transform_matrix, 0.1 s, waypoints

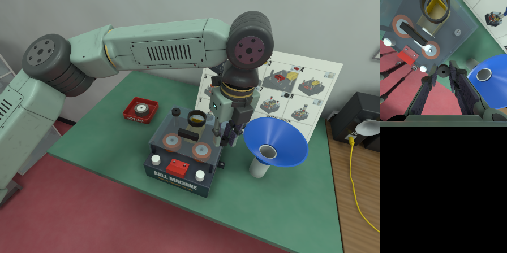R 423 -528 178, -1 0 -100, 29 -96 -1, 25. Base. Camera 131 -409 556, 66 -7 -75, -8 -100 3
matrix: 0.958 0.288 -0.008 0.423 0.288 -0.958 0.004 -0.528 -0.006 -0.006 -1.000 0.178; gripper: 0.025
base: 0.000 0.000 0.000

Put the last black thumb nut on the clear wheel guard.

matrix: 0.598 0.802 0.000 0.492 0.802 -0.598 0.000 -0.537 0.000 0.000 -1.000 0.174; gripper: 0.000
base: 0.000 -0.001 0.000
